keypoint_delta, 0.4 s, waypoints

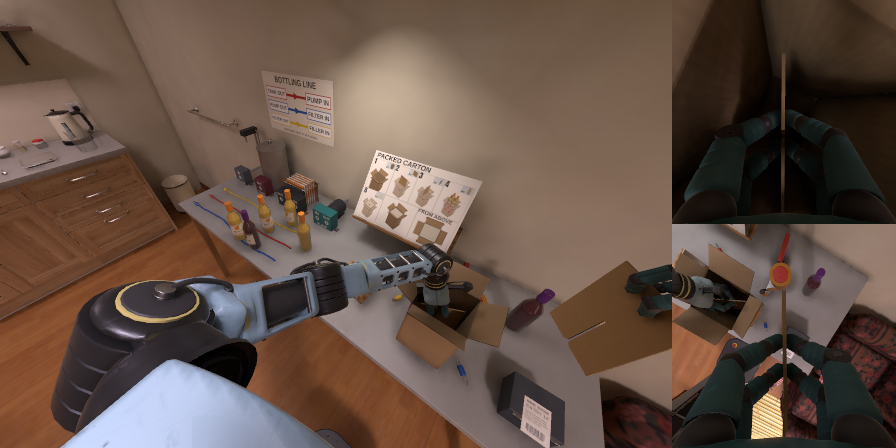R 503 337 187, 3 96 27, 99 0 -14, 0, tips 19 -6 130, 19 6 130, -19 6 130, -19 -6 130. L 307 658 332, 28 95 -12, -22 -6 -97, 0, tips 19 5 131, 19 -7 130, -19 -7 130, -19 6 130. Base. Head 38 42. Camera 847, 0 67 74, 100 0 0

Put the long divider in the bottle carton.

R461481518538481544538475544t500522487i500463470m500464470r500534473 L500499498498500498501500510t500506500i500494500m500494500r500506500 B500500500
